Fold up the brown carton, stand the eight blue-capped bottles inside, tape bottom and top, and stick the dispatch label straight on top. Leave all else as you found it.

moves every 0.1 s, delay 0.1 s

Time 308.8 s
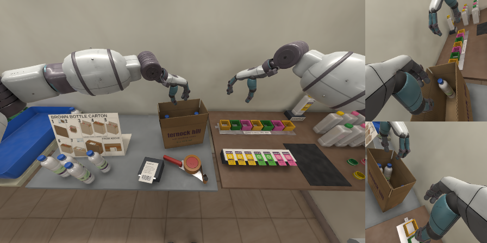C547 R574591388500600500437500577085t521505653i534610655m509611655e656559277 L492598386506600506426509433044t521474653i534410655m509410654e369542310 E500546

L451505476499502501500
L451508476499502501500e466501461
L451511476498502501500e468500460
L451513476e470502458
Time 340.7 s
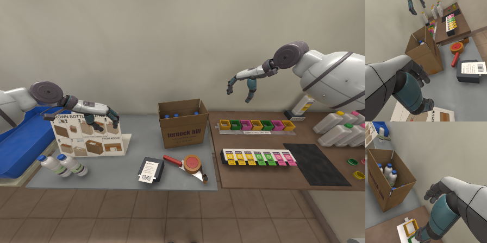C547 R574591388500600500437500577085t521505653i534610655m509611655e656559277 L399617351501600500412501453044t521474653i534410655m509410655e329544241 E500546

L453509477500497501500
L453509477500497501500
L453509476499497500500
L454509476499497500500
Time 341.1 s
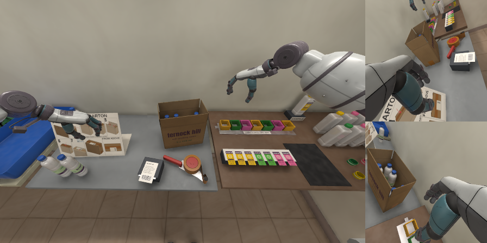C547 R574591388500600500437500577085t521505653i534610655m509611655e656559277 L378621341500600501414500449044t521474653i534410655m509410655e327542225 E500546

L454509477500497500500e500496471
Re501498500 L454509477500497501500e501498474
L457509478499497501500
L462504482500498500500
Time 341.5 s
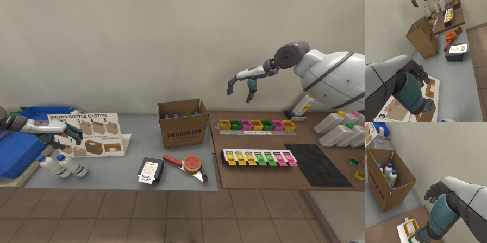C547 R574591386500600499437501577085t521505653i534610655m509611655e656558277 L358624329500600500416500446044t521474653i534410655m509410655e327539211 E500546

L472509484499499500500
L482504491
L492501497500499501500
hold
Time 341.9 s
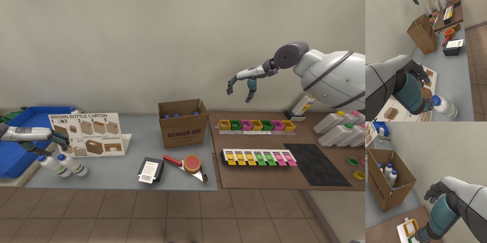C546 R574590387500600500437500577085t521505653i534610655m509611655e656558277 L346626323501600500417501444044t521474653i534410655m509410655e328538206 E500546

hold
hold
L499504499
L499509498
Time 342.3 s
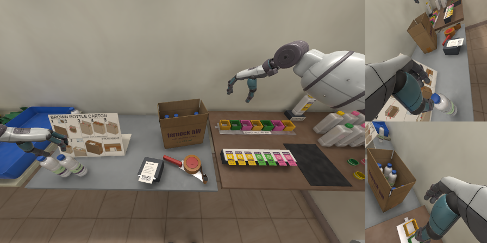C547 R574590387500600500437500577085t521505653i534610655m509611655e656558277 L345627323500600500418500443044t521474653i534410655m509410655e327538206 E500546

R500500500 L498515497
L498518497
L498518497
L499516498t500498500i500502500m500503499
